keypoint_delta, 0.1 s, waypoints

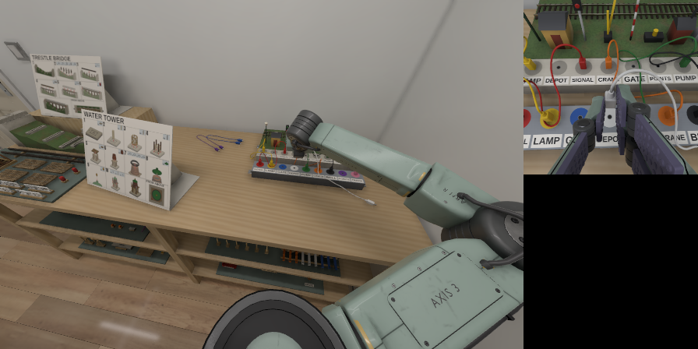R 138 389 554, 14 73 67, 98 -1 -19, 11. Base. Camera 532, 0 68 73, 100 0 0

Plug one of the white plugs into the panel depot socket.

R504535500507494503486494508 B501501500
